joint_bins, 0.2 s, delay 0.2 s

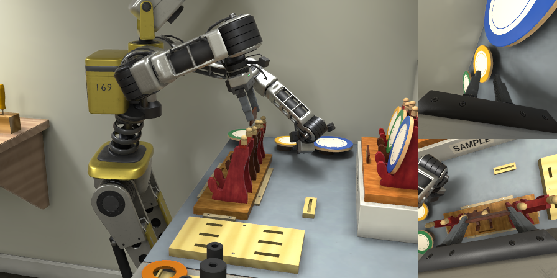R joints 116 20 -99 124 -88 85 114, 352 -38 238, 34 -7 -94, -20 -98 0, 88. L joints 81 -3 -134 38 -96 104 -127, 518 242 56, -17 85 -50, 10 -49 -87, 29. Torso joints 437. Base. Camera 296 -1525 640, -5 95 -31, 100 5 0

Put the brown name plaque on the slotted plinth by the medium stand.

117 104 116 133 111 122 159 181 128 128 128 128 128 128 128 67 129 128 128 128
